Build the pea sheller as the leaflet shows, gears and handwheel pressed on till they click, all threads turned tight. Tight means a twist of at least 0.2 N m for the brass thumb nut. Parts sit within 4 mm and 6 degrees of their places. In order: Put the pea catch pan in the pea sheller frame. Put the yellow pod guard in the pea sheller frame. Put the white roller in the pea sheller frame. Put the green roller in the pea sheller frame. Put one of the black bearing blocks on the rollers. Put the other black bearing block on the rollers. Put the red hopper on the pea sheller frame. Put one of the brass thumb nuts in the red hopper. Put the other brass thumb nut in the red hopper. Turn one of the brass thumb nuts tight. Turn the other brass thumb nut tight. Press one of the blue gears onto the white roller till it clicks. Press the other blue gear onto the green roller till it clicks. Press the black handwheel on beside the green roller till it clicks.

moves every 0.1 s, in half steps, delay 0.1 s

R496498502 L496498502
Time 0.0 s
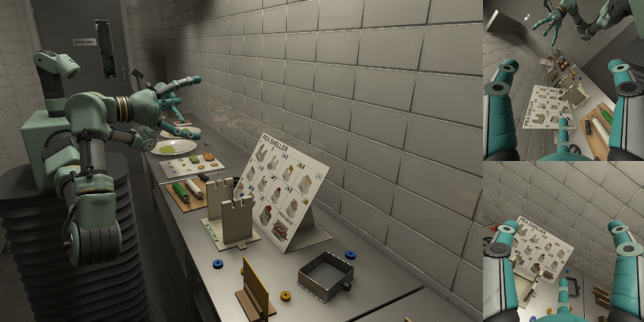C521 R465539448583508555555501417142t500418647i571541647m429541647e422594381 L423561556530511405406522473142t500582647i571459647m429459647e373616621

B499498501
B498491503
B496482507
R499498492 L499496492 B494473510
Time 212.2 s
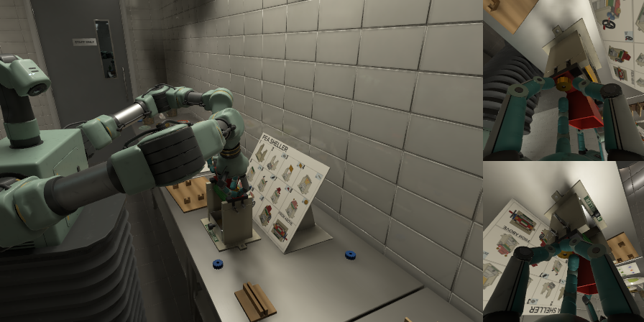C521 R495606459510595531433483572014t500488644i512495642m500520640e469544373 L478604495495595468593516533034t500525647i522487647m479487646e419550548

hold
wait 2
R492496504i475497483m513474486
R492494504t500515491i479499487m509477489
R493492502501490498500t500502498i492506497m497484499
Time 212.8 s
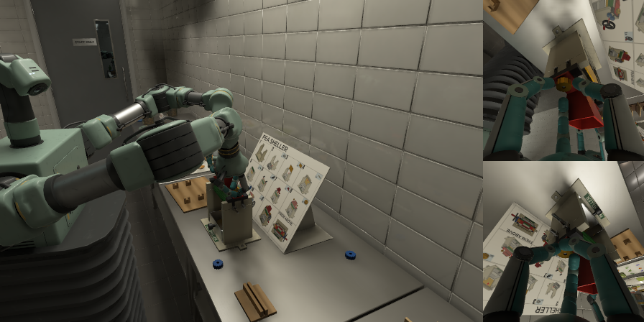C521 R495606459511595530436484575015t500488644i513493642m501520640e468542374 L478604496495595468593516533034t500525647i522487647m479487646e418550548

R493490502504476498500t500491502i506514503m484492505
R496488502506448499500t500489503i510517505m479495507
R500488500506420499500t500490503i510520505m477496507
R504496498503404500500i506514502m485497503
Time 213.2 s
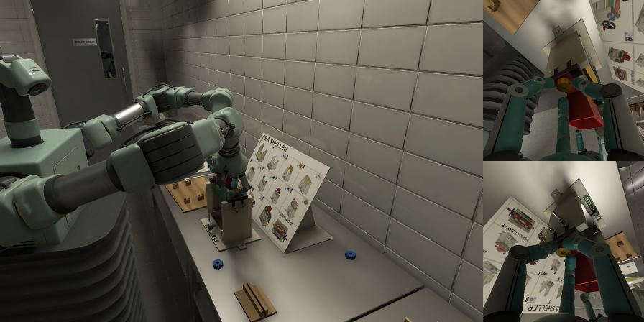C521 R494605460508594533427483566021t500480646i518502645m490515644e469544373 L478604496495595468593516533034t500525647i522487647m479487646e418550548

R506498499503398500500t500499500i501505500m495498500
R503498500500396500500i499500500
R499500502498396499500i498498500m501502500
R496506505495394496500t500501500m500503501
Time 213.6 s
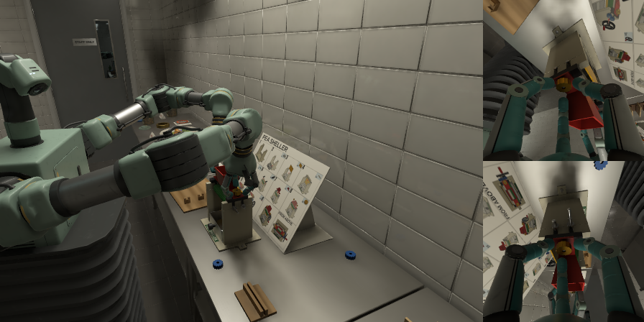C521 R495605459488594533402482513034t500475647i522514647m478510646e470548377 L478604496495595468593516533034t500525647i522487647m479487646e419550548

R495506504495410496500i499499500
R495504504497444498500
R496500499500476497500
hold
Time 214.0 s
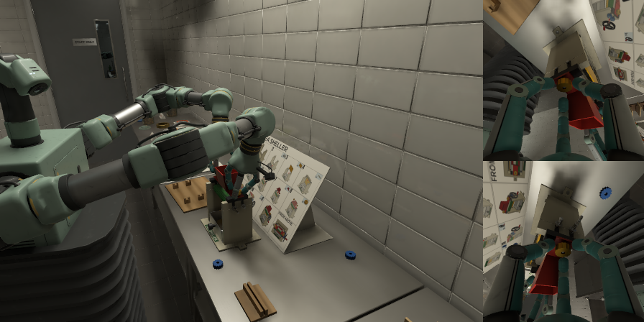C521 R495606460474595520409483462032t500476647i521512647m480512647e469550390 L478604496495595468593516533034t500525647i522487647m479487646e418550548

hold
hold
R497496498496500495500t500506500i496497500m504497500
R498496499495500494500m505497500
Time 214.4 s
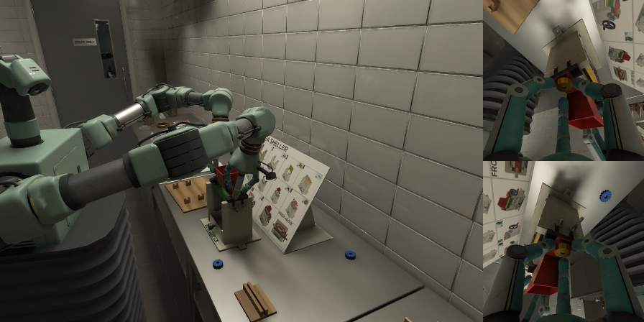C521 R495606460474595520410484459032t500476647i521512647m479513647e469550390 L478604496495595468593516533034t500525647i522487647m479487646e419550548

R498496499495500494500t500506500i495497500m505497500
Rt500500499i495497500m505497500
Rt500502499i498499499m502498499
Rt500512494i487492492m514492492
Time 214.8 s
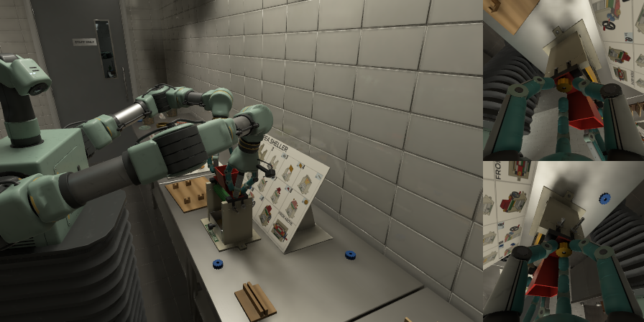C521 R495606460477596517410486460023t500481647i517510647m483510648e468548391 L478604496495595468593516533034t500525647i522487647m479487646e419550548

Rt500522489i476486483m525486483
Rt500527484i469482476m532482475
Rt500526485m531482476
hold
hold
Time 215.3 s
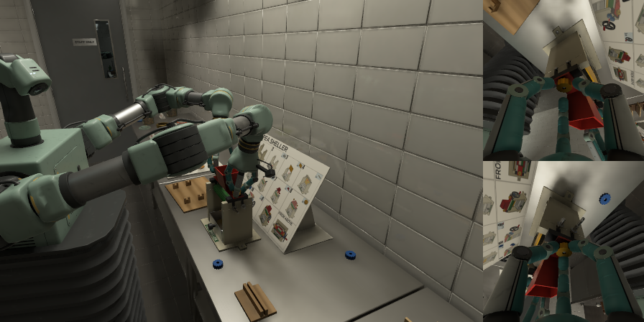C521 R495606460478596517410486459018t500484646i515509646m485509646e468548391 L478604496495595468593516533034t500525647i522487647m479487646e419550548

R498496493502508501500
R498498493502516501500
R498498493502522501500
R498498493502524501500
R498498493502524501500
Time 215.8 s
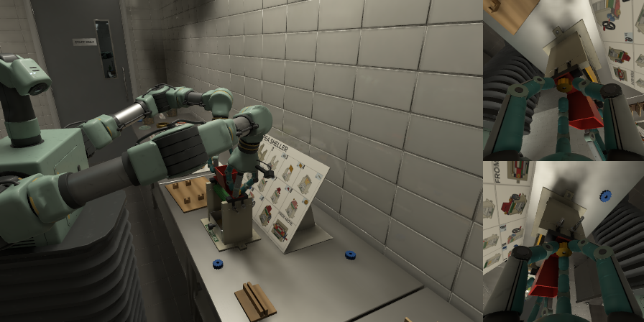C521 R495606460478596519407486466019t500483646i516508646m486509646e469549390 L478604496495595468593516533034t500525647i522487647m479487646e419550548

R498498493502522501500
R498498493502516501500i468485477
R496498495
hold
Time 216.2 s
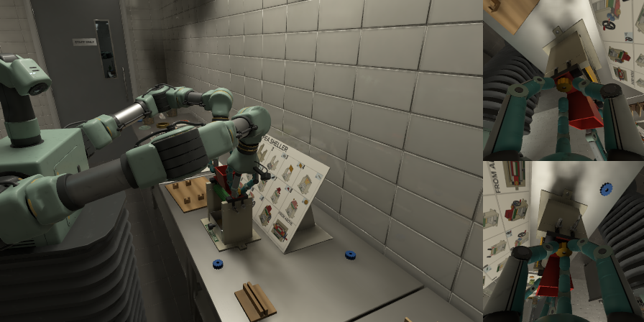C521 R495606460480595522404485478019t500483646i516507646m486511646e469549386 L478604496495595468593516533034t500525647i522487647m479487646e419550548

Ri468486478m529479477
hold
R496498495500502500500t500519490i475489485m523483484
R496496495500506503500t500507497i491496496m508494496
R498494493500518507500t500499500i501500500m499500500
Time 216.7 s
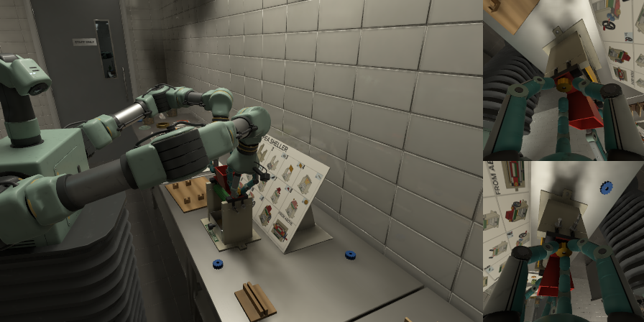C521 R495606460480595523403485479019t500483646i516507646m486511646e469549386 L478604496495595468593516533034t500525647i522487647m479487646e419550548

R498494493494548515500t500498500i502501500m499501500
R498492496485582524500t500497500i502502500m498501500
R497494498478610529500t500497500i503502500m498501499
R496496499473622530500i502502500
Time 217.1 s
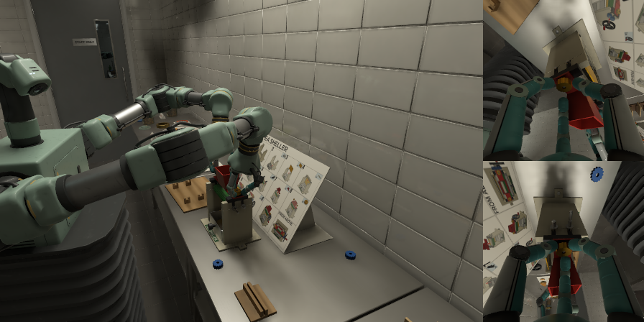C521 R495605460479595524404475512025t500480646i519508646m484513647e470549385 L478604496495595468593516533034t500525647i522487647m479487646e419550548

R496500499469622524500i501501500m497501500
R496502499468612519500t500499500i500501500m497500500
R496502499476582512500t500498500i500502500
R497500498485550506500m498499500
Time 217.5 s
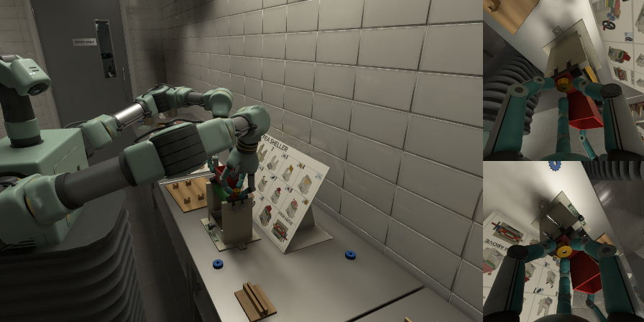C521 R495606460482596521440472575029t500478646i520509646m481513646e469547387 L478604496495595468593516533034t500525647i522487647m479487646e419550548

R495500496493524502500i501502500
hold
hold
hold
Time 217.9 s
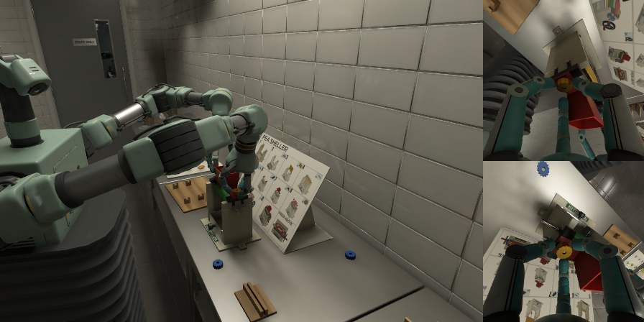C521 R495606460483597520454475585031t500477646i521511646m480513646e468546387 L478604496495595468593516533034t500525647i522487647m479487646e419550548

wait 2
R497496498497500498500t500503500i497499500m503498500
R497496498495500496500t500504500m503497500
Rt500504500i497499500m503497500
Rt500504500i497498500m504497500
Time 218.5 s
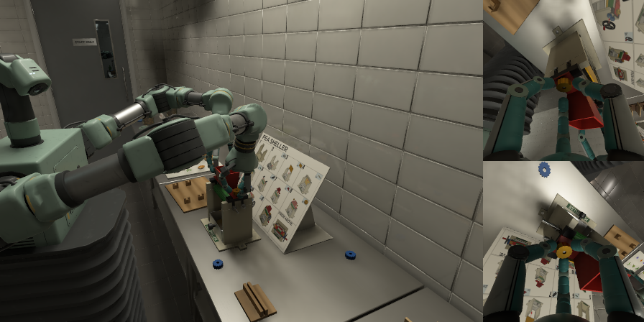C521 R495606460484597518453477585026t500480646i519511646m482511646e468545388 L478604496495595468593516533034t500525647i522487647m479487646e419550548

Rt500504500i497498500m504498500
Rt500499500i497498500m500501500
Rt500507497i492495496m509495495
Rt500520489i476486484m525485483
Rt500526485i470483478m531482477
Rt500524486
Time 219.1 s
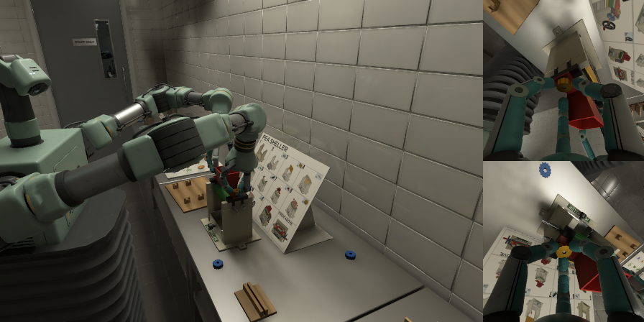C521 R495606460485597518453477585020t500483646i516509646m484509646e468545389 L478604496495595468593516533034t500525647i522487647m479487646e419550548

R495496496500508500500t500523487m529484479
R495496496500518500500t500522487i471483478
R495496496500524500500
R495496496500526500500t500524486i469482476m530483477
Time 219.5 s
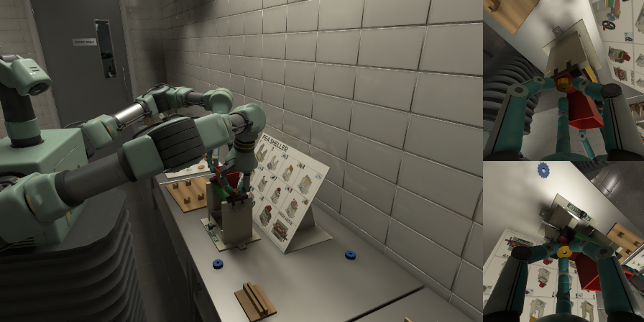C521 R495606460486597518459478588018t500484645i516509646m486509645e468545388 L478604496495595468593516533034t500525647i522487647m479487646e419550548

R495496496500526500500t500527483i465481471m533480472
R495496496500526500500t500529480i461480466m535478468
R494496495502518501500t500531479i459480464m535476466
Ri459481464
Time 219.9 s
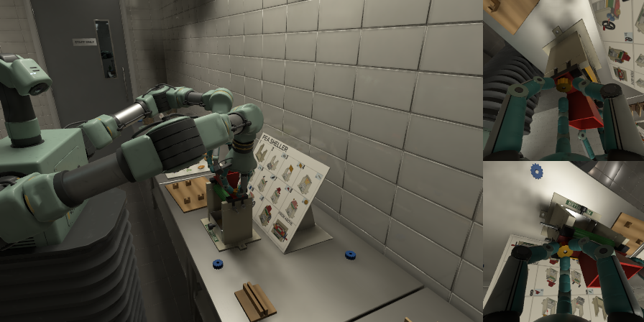C521 R496606460489597519472478594018t500485645i518507646m488510645e468544386 L478604496495595468593516533034t500525647i522487647m479487646e418550548

R492494497502504501500i459482465
hold
hold
R492494497501512498500i458483465m533475467
R492494497501520498500
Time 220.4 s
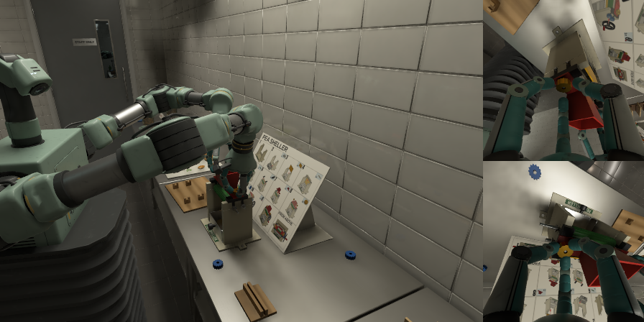C521 R496606460489597520475478594018t500485645i518507646m488510645e468544385 L478604496495595468593516533034t500525647i522487647m479487646e418550548

R492494497502528501500
R494496498502528501500i457483463m533473466
R494496498502520501500
Rt501530480i457485464m533471466
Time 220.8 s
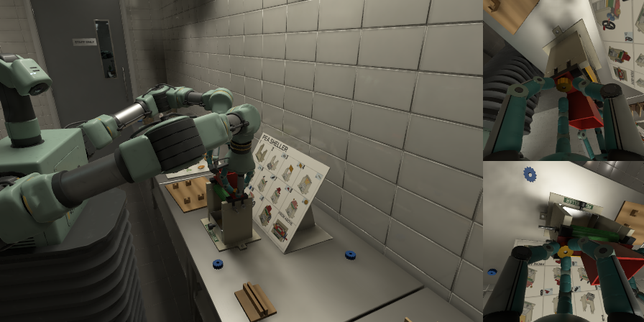C521 R495606460492597521487478597018t500485645i518506645m488512645e468543384 L478604496495595468593516533034t500525647i522487647m479487646e418550548

Rt501528482i460488469m532471467
Rt501528482i460489468m533470466
Rt501530480i459488466m534470463
Rt501523486i466487474m531477473 Lt500501500i501500500m499500500
R498494499503498500500t500508496i487496494m511490494
R500494497503494500500t500499500i500501500m499500500 L497494498
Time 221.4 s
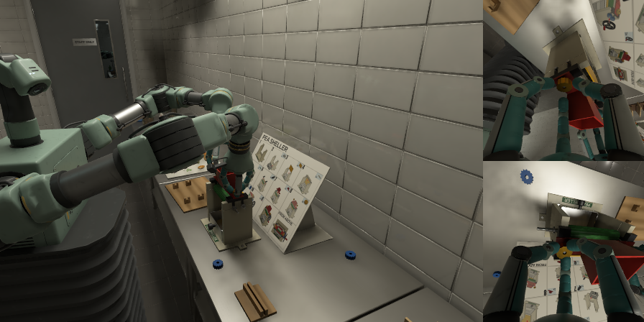C521 R495606460493597522491478597017t500485645i516505645m487512646e468543383 L478604496495595468593516533034t500525647i522487647m478487646e419550548

R500492497506490502500t500498500i501502500m498501500 L498488499
R498492496508490503500t500498500i502502500m497501500 L498482499
R498490496508488503500t500497499i502502499m497502499 L499468502
R498488496508490503500t500490500i507507500m490503500 L499452504
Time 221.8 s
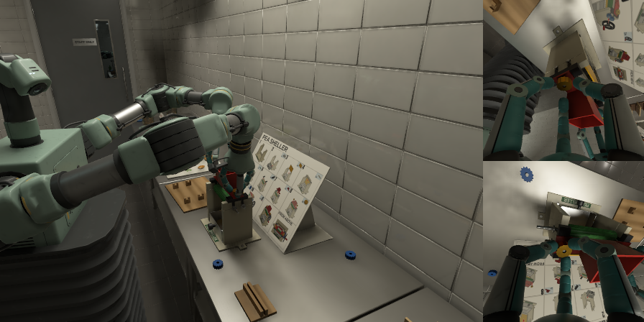C521 R495605460491597524487475596024t500481645i519506646m485513647e468544382 L478603496495595468593516533035t500526647i522487647m478487646e418550547

R498484496506492502500t500490501i506507501 L498432509501500498500
R496480495i505506501m493501500 L499422512502502494500
R498466493i502503501 L498416519506502485500
R498450489i501502501 L498416526511504476500
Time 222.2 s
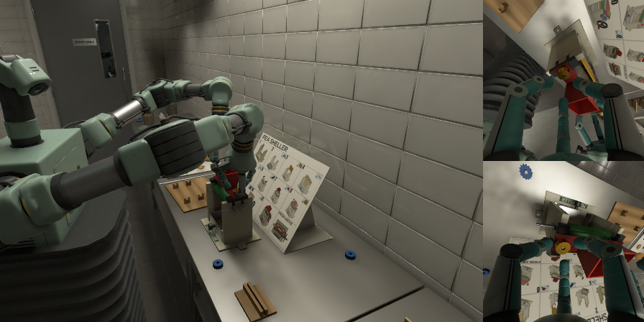C521 R495603460488596527482471594041t500471646i525513646m476516646e469544381 L479593498496595469593515533035t500526647i522487647m478487646e417545546

R504438481498498499500 L497420538514506465500
R508438469497496498500 L495426546517510458500
R520462447496490495500 L496434555520510453500
R528494423495486494500 L494440561523510452500
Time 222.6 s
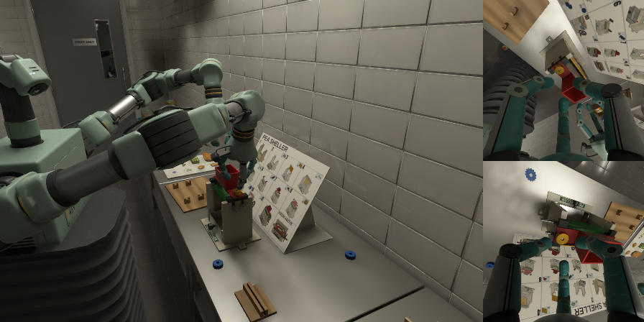C521 R496594457489596526481472594044t500470646i526515647m475516646e467539381 L479579504513596476595495530035t500526647i522487647m478487646e409538549

R535532396492480491500 L496452565525508454500
R536558382488476489500 L498466569526508455500
R526578379488472489500 L500486567527508458500
R510590387488472489500 L498500563524508461500
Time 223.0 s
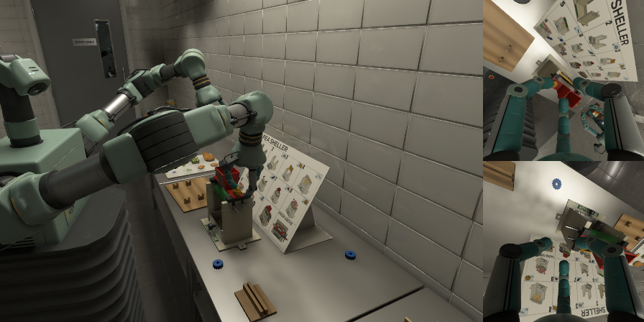C521 R502597442491597521470477593044t500470646i526515647m475516646e467539371 L479571517539591488591464522035t500526647i522487647m478487646e397538555

R484600408487472490500 L495510546519506472500
R462608431487472490500 L496512529512502481500
R436612465487472490500 L496508512507500490500
R422610494487472490500
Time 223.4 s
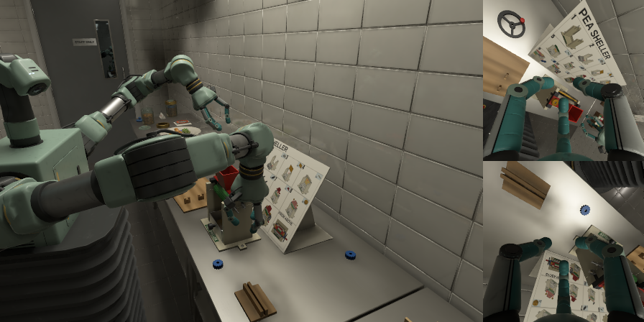C521 R502615424494599512453486587044t500470646i526515647m475516646e468545357 L479572526555583497583445513035t500526647i522487647m478487646e388544561

R414600521488474493500 L500498497
R416588535488476493500
R428568539491480496500
R441554536492484497500
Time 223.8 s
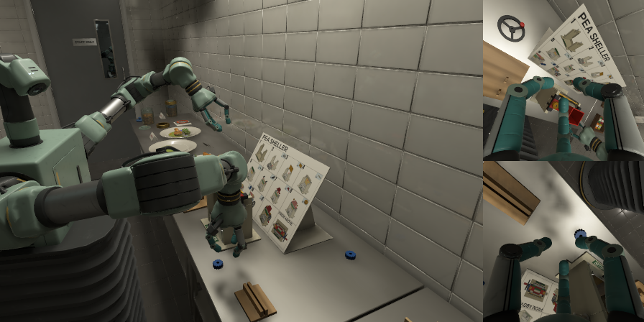C521 R488633426498600504439496579044t500470646i526515647m475516646e470551359 L480572527557582499582444512035t500526647i522487647m478487646e388545561

R459534524494488498500
R474520515497492498500
R486508505
R494502501
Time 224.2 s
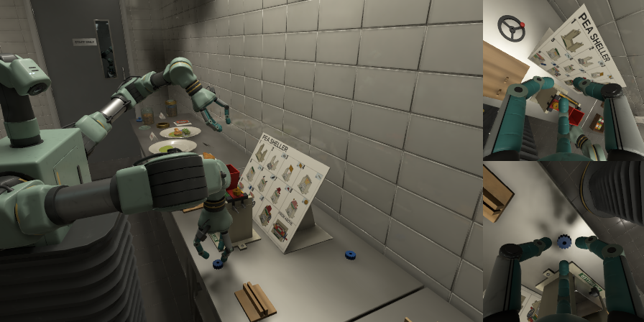C521 R480641431500600500432500574044t500470646i526515647m475516646e472554367 L480572527557582499582444513035t500526647i522487647m478487646e388545561

hold
hold
hold
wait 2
R498496499
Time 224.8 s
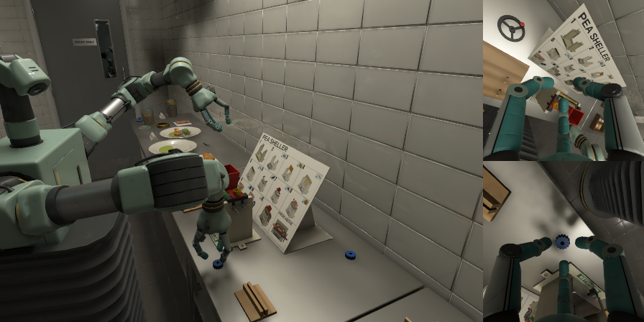C521 R479642431500600500432500573044t500470646i526515647m475516646e472554367 L480572527557582499582444512035t500526647i522487647m478487646e388545561

R501496498
hold
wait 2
R498504499
R497512500
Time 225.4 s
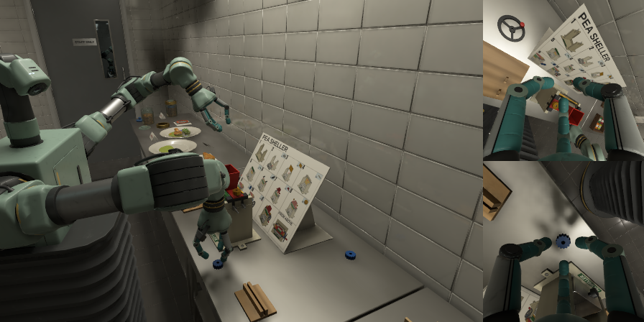C521 R480642431500600500432500573044t500470646i526515647m475516646e472554367 L480572527557582499582444512035t500526647i522487647m478487646e388545561

R499524502e503514512
R499530502
R500532500
R498528499
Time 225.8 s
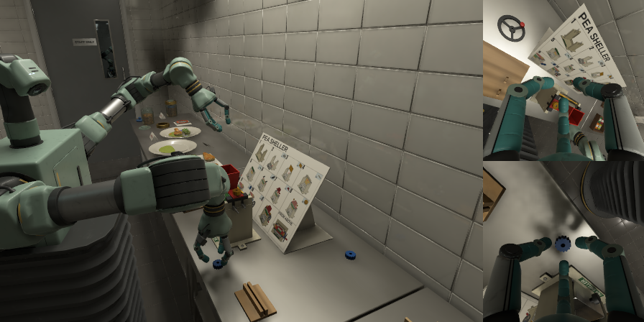C521 R480646432500600500432500573044t500470646i526515647m475516646e472556369 L480572527557582499582444513035t500526647i522487647m478487646e388545561

R500522497
R498516496
R498510496
hold
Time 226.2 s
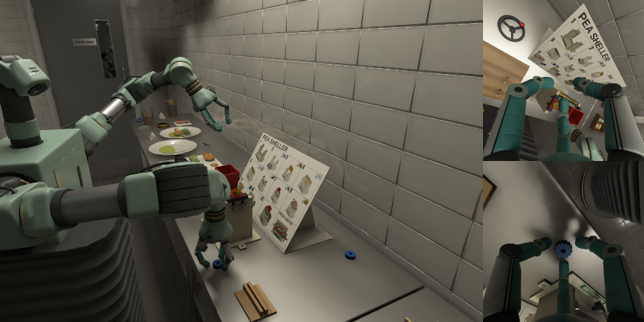C521 R480650432500600500432500573044t500470646i526515647m475516646e473559369 L480572527557582499582444512035t500526647i522487647m478487646e388545561

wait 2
Rt500504501i495498500m503497501
hold
Rt500505500i495497500m504497500
Rt500506500i495497500m505497500
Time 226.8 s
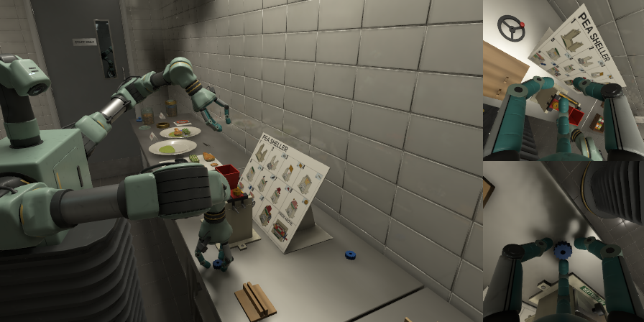C521 R480651432500600500432500573038t500473647i523514647m476514647e473560369 L480572527557582499582444512035t500526647i522487647m478487646e388545561

Rt500506500i495497500m505497500
Rt500505500i495497500m505497500
Rt500506500i495497500m505497500
Rt500505498i495497497m506496497
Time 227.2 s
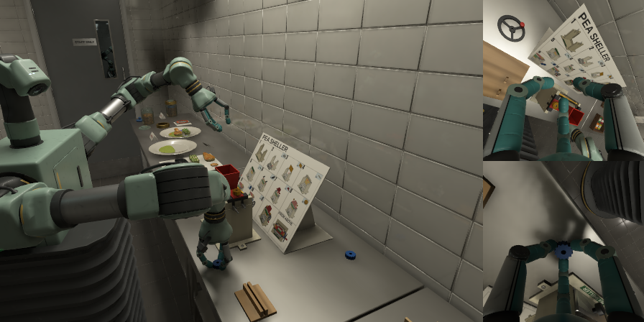C521 R480651432500600500432500573027t500479647i518511647m481511647e473560369 L480572527557582499582444513035t500526647i522487647m478487646e388545561

Rt500512494i485491491m516491491
Rt500519489i476486484m525486484
R498496499t500521488i474485483m526485483
R498490499 L497496498
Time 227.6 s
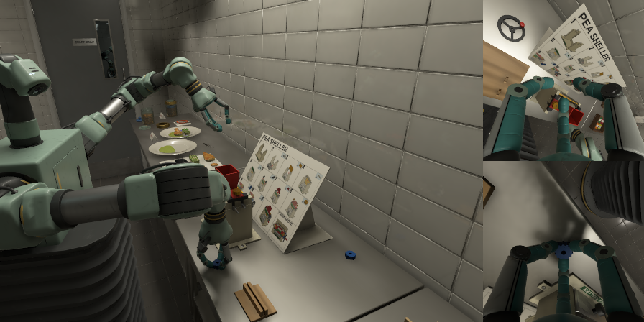C521 R480651432500600500432500573023t500482646i517510646m483510646e473560369 L480572527557582499582444512035t500526647i522487647m478487646e388545561

R498478499
R497462498t500519490
R497456498
R497456498
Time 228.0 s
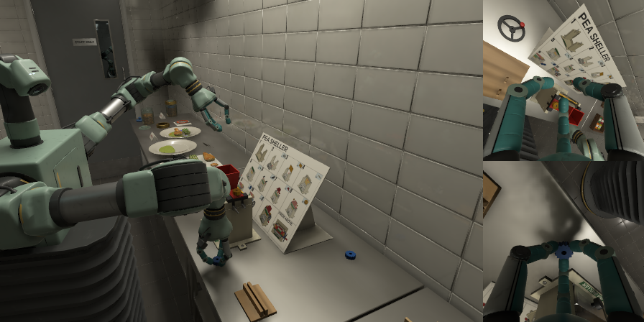C521 R480647432500600500432500573022t500482646i516510646m483511646e473558369 L480572527557582499582444512035t500526647i522487647m478487646e388545561

R498466499
hold
hold
hold
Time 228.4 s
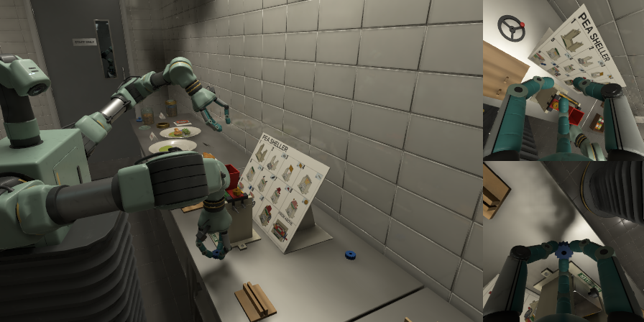C521 R480642432500600500432500573022t500482646i516510646m483511646e472554368 L479572527557582499582444512035t500526647i522487647m478487646e388545561

hold
R496482492501500498500
R496464485501500496500
R493430472503504492500
R492406461504506488500
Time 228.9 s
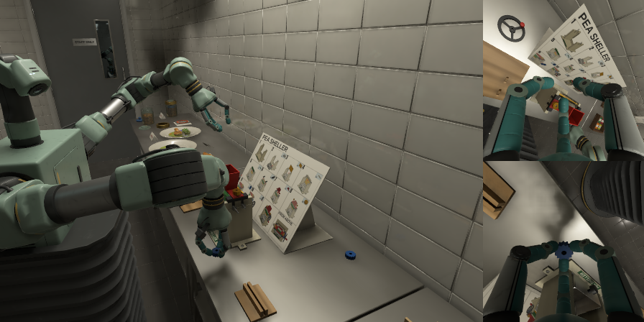C521 R480638431502600500432501573022t500482646i516510646m483511646e471552367 L480572527557582499582444512035t500526647i522487647m478487646e388545561

R490382450505506486500
R490374443506506485500
R490372437506506485500
R489374434506508485500e441426416
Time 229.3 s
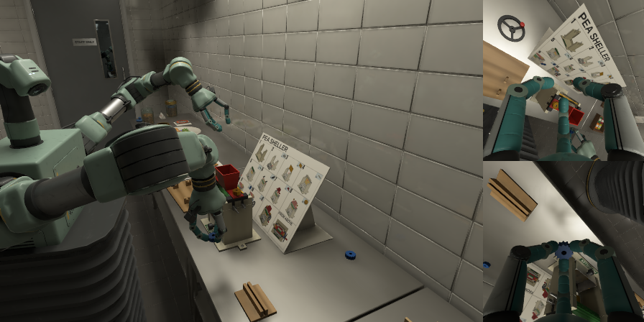C521 R479619423510599504435504576022t500482646i516510646m483511646e466540356 L479572527557582499582444512035t500526647i522487647m478487646e388545561

R488376429506508485500e434432415
R488380426508508486500e429442414
R488388423507506488500
R489400422507506488500
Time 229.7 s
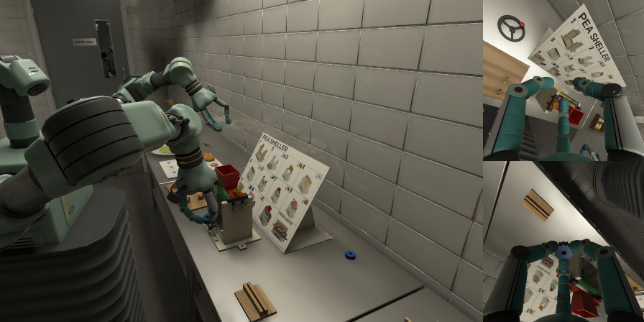C521 R478597411520598508439506579022t500482646i516510646m483511646e454527340 L480572527557582499582444512035t500526647i522487647m478487646e388545561

R488418426504504488500
R490438433504504491500
R493462450502504494500
R495480466
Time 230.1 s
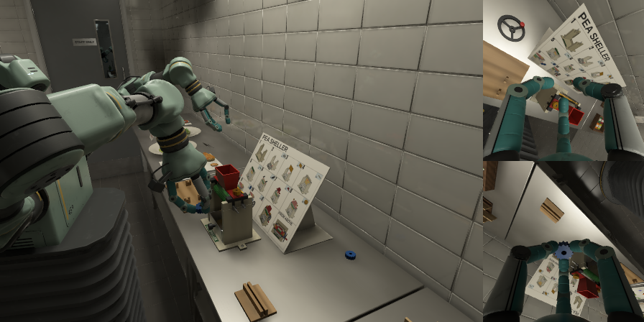C521 R477583398526596511442507581022t500482646i516510646m483511646e443523326 L479572527557582499582444512035t500526647i522487647m478487646e388545561

R496490482500502497500
hold
hold
hold
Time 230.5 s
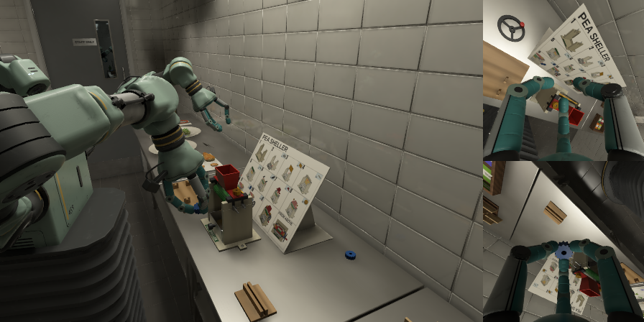C521 R476582395528595510443508582022t500482646i516510646m483511646e440523321 L480572527557582499582444512035t500526647i522487647m478487646e388545561

B500500501
B502498508
B505494520
B509490536
B513487549
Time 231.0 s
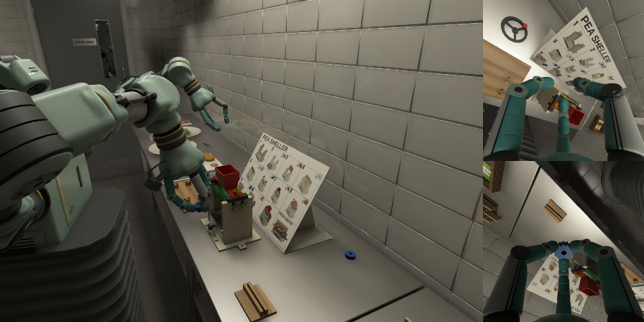C521 R477581397528595511441508580022t500482646i516510646m483511646e443523323 L477572529557582500581444515035t500526647i522487647m478487646e386545561

B516484561
B518482569
B519480574
B520480576
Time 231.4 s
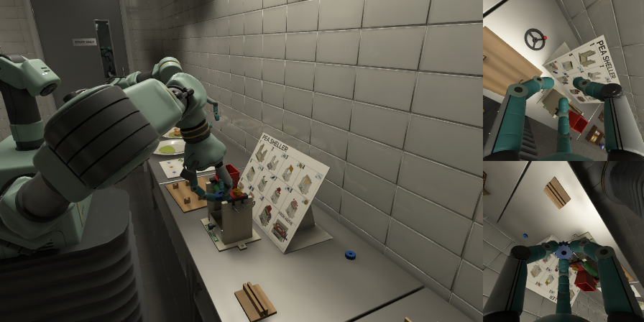C521 R488582411525596515429508570022t500482646i516510646m483511646e466523332 L466572541556582510578444528035t500526647i522487647m478487646e370545558

B519480574
B518482569
B516484561
B513487551
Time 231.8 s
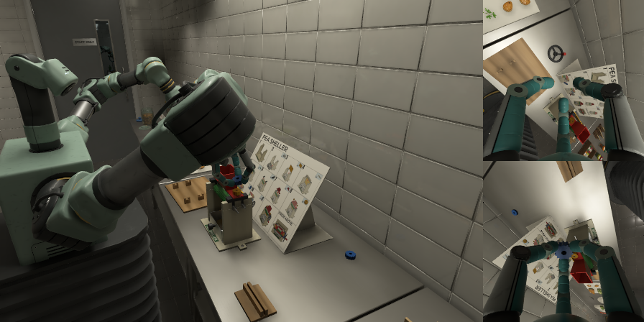C521 R497582432522596520415508553022t500482646i516510646m483511646e493523350 L448572554553582521570444544035t500526647i522487647m478487646e350545550

B509490538
B505494523
hold
hold
